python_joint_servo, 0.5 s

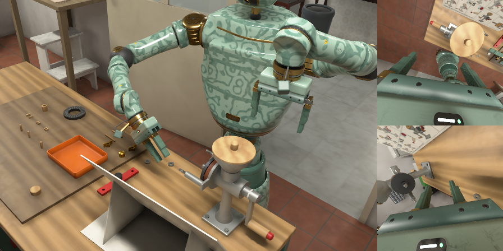R joints 75 41 -78 91 -87 54 29, 540 -72 110, 13 76 -63, -11 -62 -77, 44. L joints 127 38 -95 73 163 -140 92, 528 266 379, 0 0 -100, 0 -100 0, 110. Torso joints 328. Base. Camera 1299 457 879, -71 -41 -57, -52 85 4
right.servo_j([1.302, 0.724, -1.360, 1.595, -1.523, 0.945, 0.514])
right.gripper.move(0.044)
left.servo_j([2.214, 0.657, -1.663, 1.279, 2.844, -2.440, 1.598])
left.gripper.move(0.110)
torso.move(0.328)
base.move(0.000, 0.000, 0.000)

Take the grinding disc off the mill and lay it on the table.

right.servo_j([1.073, 0.572, -1.136, 1.521, -1.282, 0.759, 0.291])
